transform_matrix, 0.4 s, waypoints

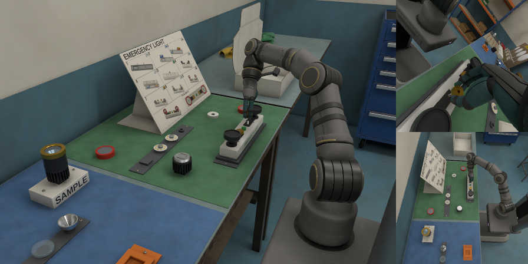R 368 -272 866, 0 0 -100, -11 99 0, 18, tips 13 24 104, 20 55 105, 6 55 105. Base. Camera 59 757 1357, 38 -80 -47, -90 -44 1
matrix: -0.994 -0.113 0.000 0.368 -0.113 0.994 -0.002 -0.272 0.000 -0.002 -1.000 0.866; gripper: 0.018; thumb: 0.013 0.024 0.104; index: 0.020 0.055 0.105; middle: 0.006 0.055 0.105
base: 0.000 0.000 0.000

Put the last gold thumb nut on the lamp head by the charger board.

matrix: -0.993 -0.122 -0.003 0.368 -0.122 0.992 -0.010 -0.272 0.004 -0.009 -1.000 0.851; gripper: 0.004; thumb: 0.014 0.036 0.101; index: 0.019 0.049 0.103; middle: 0.006 0.049 0.103
